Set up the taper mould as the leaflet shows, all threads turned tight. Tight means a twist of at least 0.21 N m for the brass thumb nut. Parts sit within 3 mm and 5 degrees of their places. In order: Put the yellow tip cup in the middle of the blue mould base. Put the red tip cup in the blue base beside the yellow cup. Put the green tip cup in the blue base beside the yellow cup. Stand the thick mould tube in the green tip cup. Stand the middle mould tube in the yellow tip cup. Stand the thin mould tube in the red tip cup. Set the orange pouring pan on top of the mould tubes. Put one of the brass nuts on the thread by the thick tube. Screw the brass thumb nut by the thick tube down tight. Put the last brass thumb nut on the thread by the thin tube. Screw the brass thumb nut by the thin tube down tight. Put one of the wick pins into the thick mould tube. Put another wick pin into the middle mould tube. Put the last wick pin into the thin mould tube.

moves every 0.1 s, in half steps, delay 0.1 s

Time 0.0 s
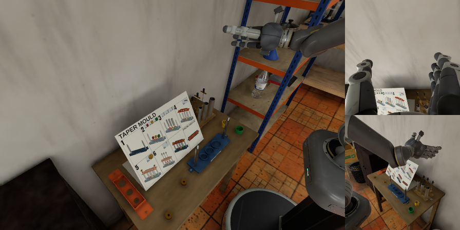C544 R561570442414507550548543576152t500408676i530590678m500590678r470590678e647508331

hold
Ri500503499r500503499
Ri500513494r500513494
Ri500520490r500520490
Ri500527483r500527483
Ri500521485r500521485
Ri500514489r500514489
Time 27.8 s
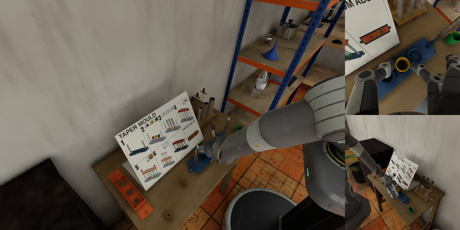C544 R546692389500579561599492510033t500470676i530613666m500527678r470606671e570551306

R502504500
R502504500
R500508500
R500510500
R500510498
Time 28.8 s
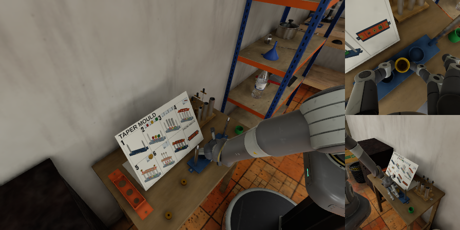C544 R546696389499579561599493510033t500470676i530606670m500526678r470606671e569555303

hold
hold
R502494500
R502490500
R502490502
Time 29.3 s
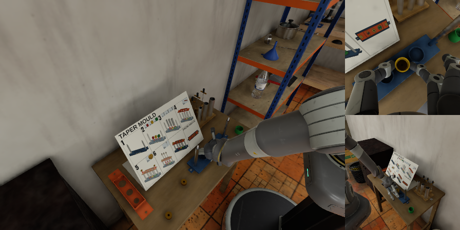C544 R546695389499579561599493510033t500470676i530606670m500527678r470606671e569554303

hold
R500500500
hold
hold
hold
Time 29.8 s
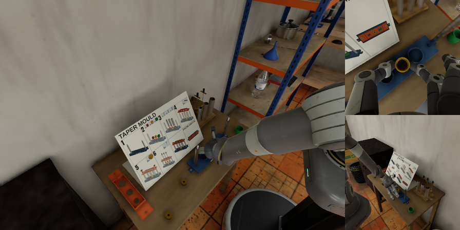C544 R546694389499579561599493510033t500470676i530606670m500527678r470606671e569554304

R500500500494500501500
R500500502488500502500
R499498504485500504500
R499498504485498504500
hold
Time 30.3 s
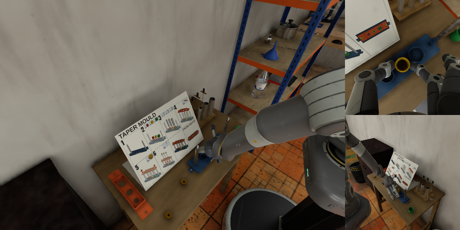C544 R546694390498584554599496511033t500470676i530606670m500527678r470606671e570548312

hold
R500506498
R500510500
R500510500
R500506500
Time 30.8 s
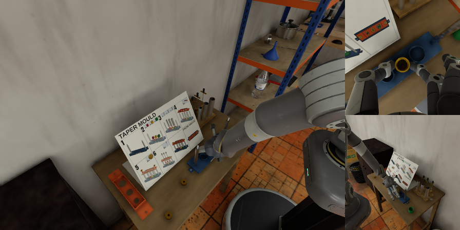C544 R546696390497585552599496512033t500470676i530606670m500527678r470606671e569550312

hold
hold
Rt500502499m500497499
R500500500t500499500m500499500
R500498500t500498500m500501500
Rt500497500m500503500
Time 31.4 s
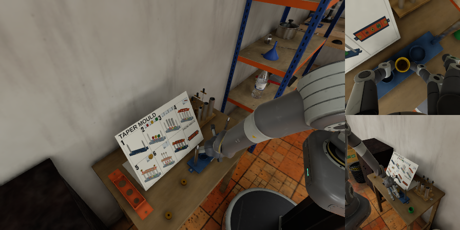C544 R546696389497585552599496512035t500469676i530606670m500527678r470606671e569550312

R500494500t500496500m500504500
R500486500
R500470500t500499500i500509494m500503500r500509494
R502460500i500512492r500514491
R502472502i500512492r500514490
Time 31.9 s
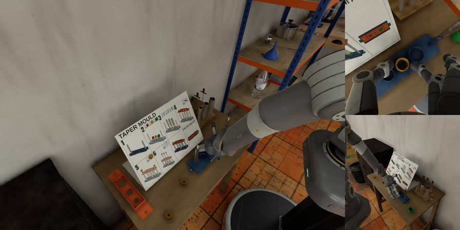C544 R546690389497585552599497512043t500465676i530613666m500532678r470613666e573543316

Ri500509493r500510492
R498500500i500507494r500506495
Ri500505496
hold
Rt500492503i500497503m500508502r500496503
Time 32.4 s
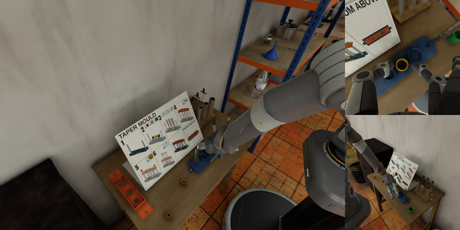C544 R546689390497585552599497512044t500466676i530624657m500532678r470624657e574542317

Rt500473506i500485511m500525504r500487510
Rt500455503i500474517m500545502r500479515
R502500500t500451497i500472516m500546498r500474516
Rt500466495m500529496r500478511
Rt500483496i500490505m500516496
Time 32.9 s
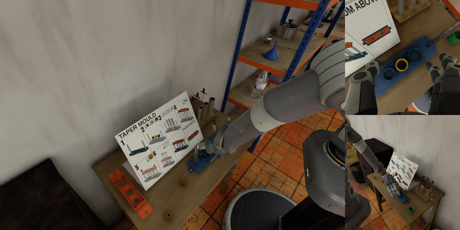C544 R546689390497585552599496512144t500416679i530594676m500583680r470596676e574542317

Rt500490497
Rt500494498
R500496500t500502498i500495500m500497499r500495500
R500476500498502500500t500512500i500488500m500489500r500487500
R500452500498504502500i500489500m500489500r500488500
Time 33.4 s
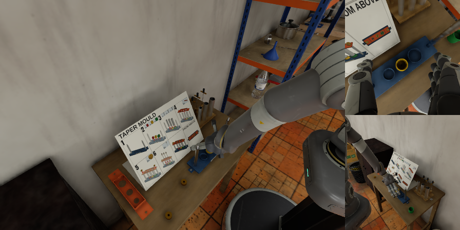C544 R546687389497586552599496511148t500413677i530585679m500584678r470584678e576539319

R495430503495510505500t500510500i500489500m500489500r500489500
R487416504492516509500t500508500i500489500m500489500r500488500e573430561
R472406508490524513500t500507499i500489499m500489499r500488500e579434562
R462402510488530514500t500506499i500489500m500489500r500488500e573446559
R451406516486532514500t500506499i500489500m500489500r500488500e559462550
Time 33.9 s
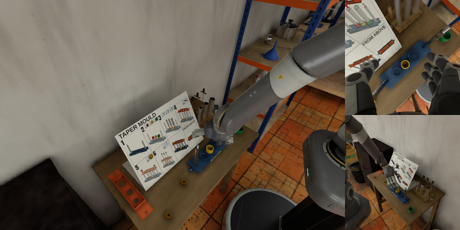C544 R541664391497589546600506493117t500426676i530567678m500566678r470565678e595522334

R444414519484532514500t500508500i500488500m500488500r500488500e541478545
R451436516486528512500t500509500i500488500m500488500r500488500e524488540
R461458516490522511500t500510500i500488500m500488500r500488500e513496543
R465468515492518509500t500510500i500488500m500488500r500488500e510500550
R467468515491516507500t500511500i500488500m500488500r500488500e511500555
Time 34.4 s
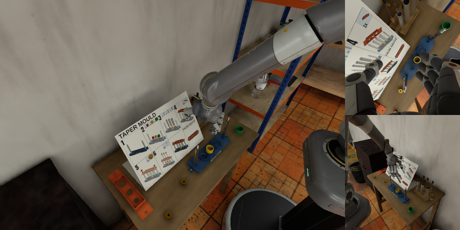C544 R530648394498593536594514470091t500436676i530550678m500550678r470548678e601519344

R465468515491518507500t500511500i500488500m500488500r500488500e511504557
R463472516490518509500t500511500i500488500m500488500r500489500e508508560
R463472518490518509500t500511500i500495500m500495500r500495500e506510562
R465472519490520509500t500511500i500495500m500495500r500496500e504514559
R460472520490522509500t500512500i500496500e502520563
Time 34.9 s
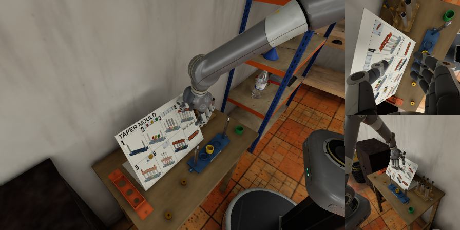C544 R519639399497596528585517451059t500453676i530535678m500535678r470534678e604521363

R447468528488528510500t500512500i500497500e497530579
R435462538484534512500t500502500i500498500m500497500r500498500e491542590
R427464547482540513500t500502500m500499500r500500499e484558597
R423466552479546515500t500502500r500499500e478572598
R422470558477548515500t500506499i500498500m500498500r500499500e469584588
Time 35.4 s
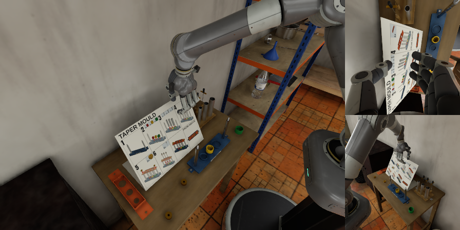C544 R503630408494598517565516426047t500461676i530532678m500532678r470531678e601530381

R425478563478548513500t500504500i500501500m500501500r500501501e461590575
R429490563478550513500i500501500m500501500r500501500e455594562
R433500562480550511500t500501500i500501500e452596545
R444516560480550509500e452594531
R452530555478548509500e454588519
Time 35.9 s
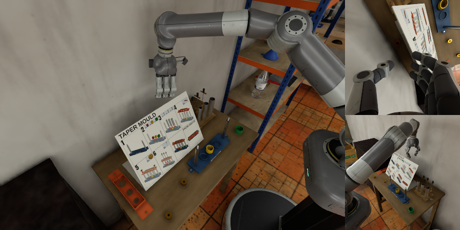C544 R483627427487599498517500402044t500465676i530532678m500532678r470532678e588560402

R465542541485536508500e467572517
R480548521493522505500e487548518
R491534507498510502500e498526512
R496514499
R498502498
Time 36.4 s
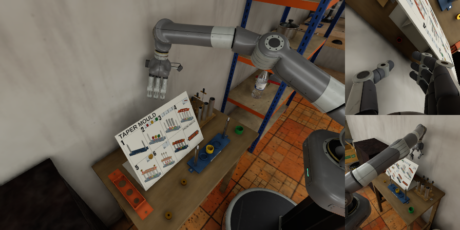C544 R478635433483598492498492400044t500465676i530532678m500532678r470532678e583573405

hold
hold
R500518500e503514509
R498542502e505532517
R495558505e505548521
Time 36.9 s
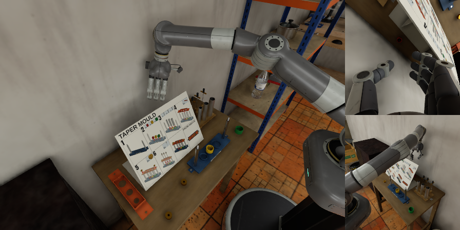C544 R478640433483598493498492400044t500465676i530532678m500532678r470532678e583576407

R495560507e501550518
R495560505e502548514
R498560502
R500562500
R502562500
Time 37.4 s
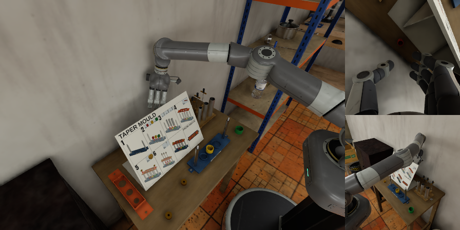C544 R477657434483598493498492400044t500465676i530532678m500532678r470532678e583587410

R500560500
R497562504
R497560504
R498560500
R503560496
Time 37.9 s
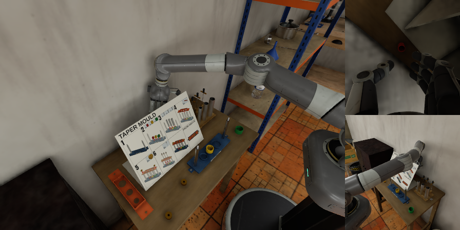C544 R477674434483598493498492400044t500465676i530532678m500532678r470532678e583595411

R507560493
R507556495
R505550497
R500534498
R500512500
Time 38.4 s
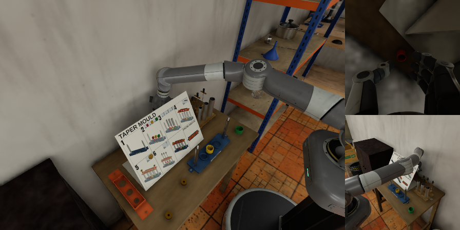C544 R478688433483598493498492400044t500465676i530532678m500532678r470532678e583601412

hold
R500500500
Rt500502500i500498500m500498500r500499500
R500512500i500499500m500499500
R500526500500498502500t500501500i500499500m500499500
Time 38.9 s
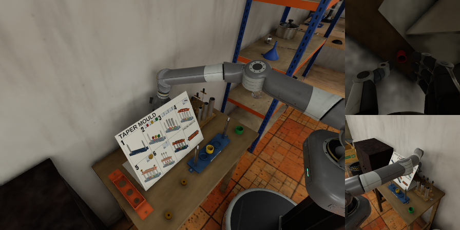C544 R478689433483598493498492400042t500466676i530531678m500531678r470532678e583602412

R500536500t500502500i500499500m500499500
R500536502t500504499i500497500m500497500r500498500
R498528500t500501500i500499500m500499500r500500501
R500520500t500503500i500498500m500498500r500498500
Rt500501500i500499500m500499500r500499500
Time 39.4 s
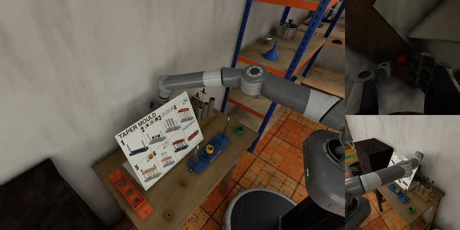C544 R477697433482598492499492400037t500469676i530529678m500529678r470531678e582607412

R500502500r500498500
R500500500
Rr500499500
Rt500501500i500498500m500498500r500498500e500508502
R500500500t500505500i500495500m500495500r500494500
R500502500i500495500m500495500
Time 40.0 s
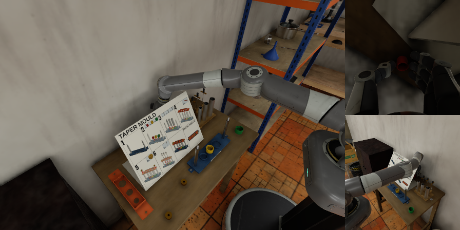C544 R477698433482598492499492400034t500470676i530528678m500528678r470528678e582607412

Rt500505500i500495500m500495500r500495500
Rt500502500i500499500m500499500r500499500
Rt500503499m500498499r500499499
hold
Rt500504499i500498499m500496499r500498499
R500496500
R500492500
R500490500m500495499
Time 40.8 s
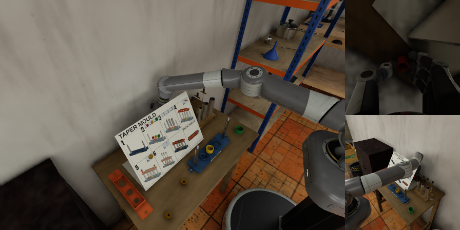C544 R477697433482598492499492400028t500474676i530522677m500525678r470521677e583607412

R502482498
R502470498
R502454500
R500440500
R496432501
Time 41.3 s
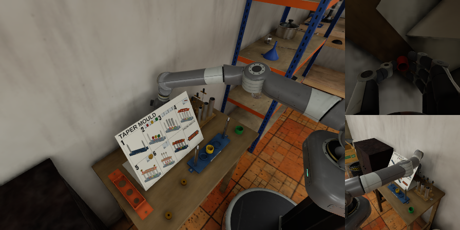C544 R478689433482598493499492400027t500474676i530522677m500525678r470521677e584601413

R493432505
R493434505
R495434503
R500432500
R503434496
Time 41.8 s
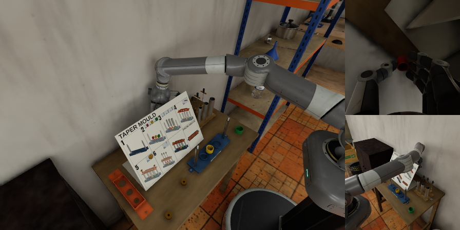C544 R477671434482598492499492400027t500474676i530522677m500525678r470521677e584592412

R502434498
R502434500e501474496
R502434498e497476495
R502434498e497472491
R503434496e500470490
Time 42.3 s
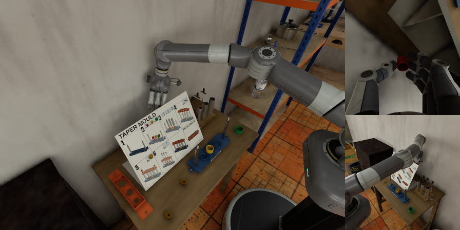C544 R477652434482598492499492400027t500474676i530522677m500525678r470521677e584584410

R505432493e501468492
R516426488500498498500e513462496
R527418484500494498500e526464504
R547426473500490500500e553466525
R569446463498488500500e581460538
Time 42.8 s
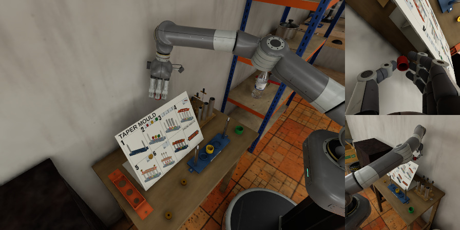C544 R482632430482598493502493400027t500474676i530522677m500525678r470521677e591574412

R584468455498488500500e595458540
R590486448498488500500e598462534
R591500442498488498500e595472528
R591510442498488498500e590480523
R591518442498486498500e586486520
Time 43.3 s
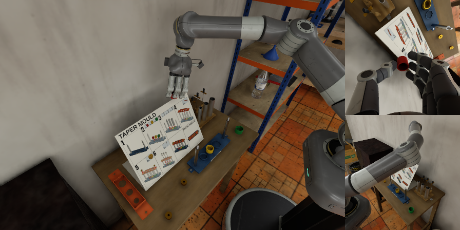C544 R505626417483598491513494401027t500474676i530522677m500525678r470521677e618564421

R588526444496486497500e580494517
R584534443496486497500e572502516
R581544440498486500500e568510515
R574552441498486500500e559516514
R568558442496486497500e548522514
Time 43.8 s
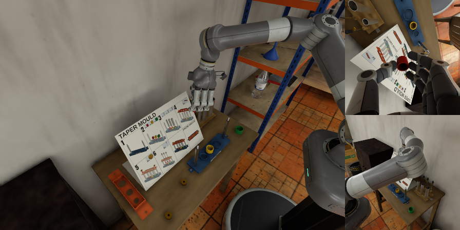C544 R528635401484598489525494403027t500474676i530522677m500525678r470521677e638565425

R558568445496486497500e534532516
R547580447498484498500e522532514
R534588453500484500500e504530511
R519594460500484500500e490542514
R503598468498484500500e475558518
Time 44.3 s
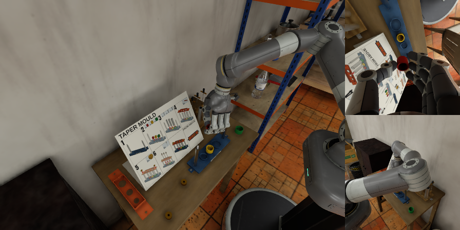C544 R540654388486598487537493408027t500474676i530522677m500525678r470521677e643571428

R487602478498486500500e465570519
R482600485500490500500e463574516
R481598493e462566510
R484584497e476556508
R492566499e489546506
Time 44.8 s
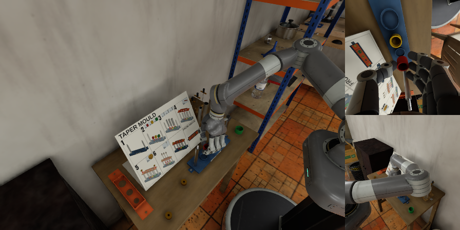C544 R538684382488598485547492412027t500474676i530522677m500525678r470521677e632592433

R498540500
R500516502
hold
hold
hold
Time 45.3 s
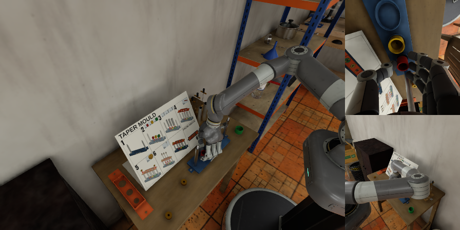C544 R537691382488598485547492412027t500474676i530522677m500525678r470521677e631596433

hold
R500502500
R500502502498500498500
R500502502
R500504502
R502508500
R500510498
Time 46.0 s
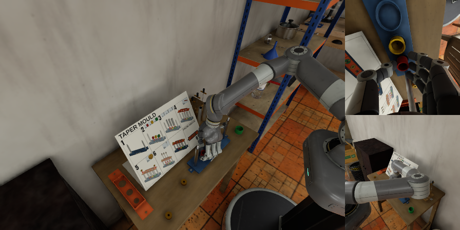C544 R537692383489598484547491412027t500474676i530522677m500525678r470521677e631596433

R500510498
R500508500
R500506500
R500504500
hold
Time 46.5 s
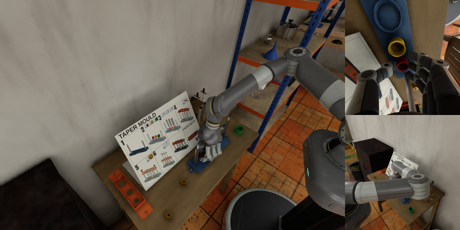C544 R537695383489598484547491412027t500474676i530522677m500525678r470521677e631598433

R500502500
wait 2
R500498500t500502499m500496499
Rt500501500m500499500
R500498500t500499500i500501500m500501500r500501500
R500496500t500498500i500503500m500502500r500503500
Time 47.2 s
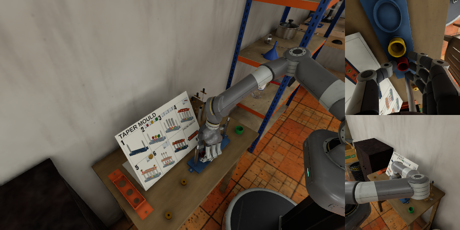C544 R537695383489598484547491412029t500474676i530522677m500526679r470521677e631597433

R500492500t500496500i500504500m500503500r500504500e504502501
R500486500t500496500i500504500m500504500r500504500
R500468500i500504500m500502500r500504500
R500450500t500498500r500504501e505466497
R500442498i500503501e509466497
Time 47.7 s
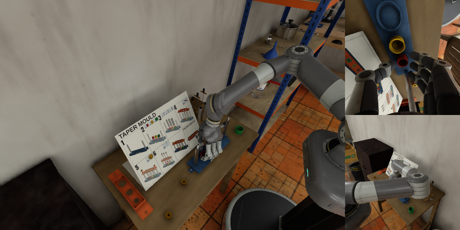C544 R537688383489598484547491412037t500470676i530527677m500530679r470527677e632593433

R500444500e507464495
R500464502r500501500e505476497
hold
hold
hold
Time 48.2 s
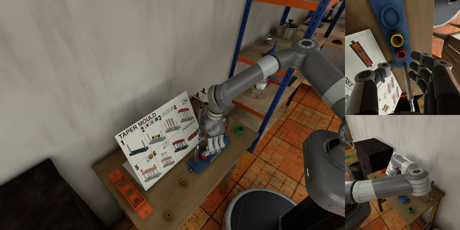C544 R537680383489598484547491412037t500469676i530529678m500530679r470529678e633588432

Rt500499500i500501500r500501500
Rt500491503i500513503m500508502r500513503
Rt500471507i500545503m500528505r500545503
Rt500452503i500568495m500546502r500568495
Rt500448497i500569482m500545498r500570483
Rt500465494i500545481m500534494r500546481
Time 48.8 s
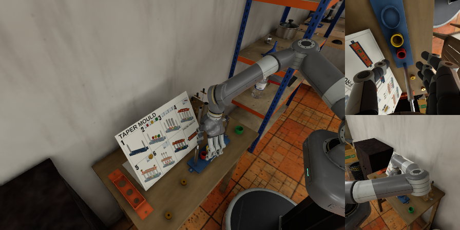C544 R537680383489598484547491412106t500436682i530584680m500565683r470584680e633589432

Rt500482495
Rt500490496i500513491r500512490
Rt500495498i500509493m500503499r500510491
R502494500t500501499i500508494m500496500
R505468505504496499500t500511499i500505496m500488500
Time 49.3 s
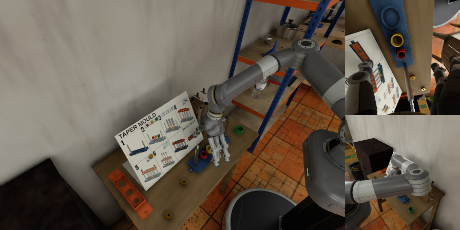C544 R537680383489598484547491412152t500408676i530621660m500590678r470622659e633588432

R512440512509490497500t500511500m500488500r500502499e511452492
R528430529513484496500t500510499m500489499e526446490
R545436546517478497500t500508500m500489500e544448489
R557452560517478495500t500507500m500488500e555456489
R566468566517478493500t500507500m500488500e560468490
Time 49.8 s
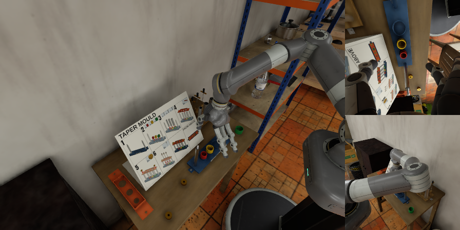C544 R545664391492599494559500419124t500423676i530625657m500570678r470625657e642575429

R570482568520476491500t500507499m500488500e562478492
R572490570520476491500t500507499m500488500e562486492
R574496569520476491500t500508499m500488500e562492490
R574502567520476489500t500509500m500488500e562496490
R573504561520476489500t500509500m500488500e557496487
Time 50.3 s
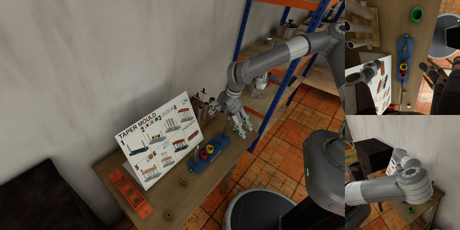C544 R564661410498599511576508435095t500434676i530625657m500552678r470625657e661572427

R570506556520476487500t500510500m500488500e555500489
R567508549522474487500t500510500m500495500e547500487
R562512543522474487500t500510500m500495500e542502489
R556514531521476485500t500510500e532502491
R551516525521476485500t500512500e522502491
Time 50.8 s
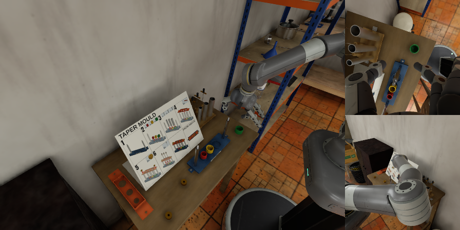C544 R583663424504595530590510457069t500447676i530625657m500540678r470625657e674573424

R542520515521476483500t500502500e511500498
R537526508519476483500t500502500i500497503m500494499r500497503e498502502
R529540499519476483500t500503500i500501500m500499500r500499500e482508509
R519552493519478483500t500505500m500501500e465516519
R512570490519480485500t500505500i500501499r500501499e447530526
